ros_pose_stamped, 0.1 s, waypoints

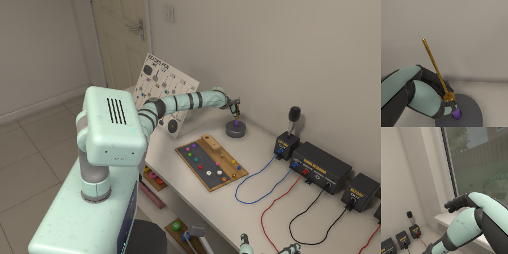R 433 -111 438, 36 82 -44, 93 -30 21, 81, tips 13 -10 103, 18 89 104, 3 90 105. L 411 776 104, 46 -4 -89, -7 -100 1, 12, tips 14 -27 104, 20 -51 105, 6 -51 105. Base. Camera 318 -456 981, -8 78 -62, 99 10 0
right_pose: {position: {x: 0.4325, y: -0.1109, z: 0.4383}, orientation: {x: -0.651, y: -0.545, z: -0.473, w: 0.233}}
right_gripper: {position: 0.0806}
right_thumb: {thumb_x: 0.0126, thumb_y: -0.0103, thumb_z: 0.1033}
right_index: {index_x: 0.0178, index_y: 0.0890, index_z: 0.1043}
right_middle: {middle_x: 0.0034, middle_y: 0.0896, middle_z: 0.1053}
left_pose: {position: {x: 0.4105, y: 0.7758, z: 0.1039}, orientation: {x: 0.971, y: -0.035, z: 0.236, w: 0.013}}
left_gripper: {position: 0.0120}
left_thumb: {thumb_x: 0.0142, thumb_y: -0.0267, thumb_z: 0.1041}
left_index: {index_x: 0.0204, index_y: -0.0512, index_z: 0.1050}
left_middle: {middle_x: 0.0056, middle_y: -0.0512, middle_z: 0.1048}
base: {forward: 0.0000, left: 0.0000, turn_left: 0.000}

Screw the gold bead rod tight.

right_pose: {position: {x: 0.4335, y: -0.1109, z: 0.4379}, orientation: {x: -0.653, y: -0.544, z: -0.473, w: 0.233}}
left_pose: {position: {x: 0.4115, y: 0.7762, z: 0.1048}, orientation: {x: 0.971, y: -0.008, z: 0.240, w: 0.008}}
left_gripper: {position: 0.0176}
left_thumb: {thumb_x: 0.0145, thumb_y: -0.0224, thumb_z: 0.1043}
left_index: {index_x: 0.0198, index_y: -0.0519, index_z: 0.1050}
left_middle: {middle_x: 0.0056, middle_y: -0.0524, middle_z: 0.1049}
base: {forward: -0.0001, left: 0.0000, turn_left: 0.001}
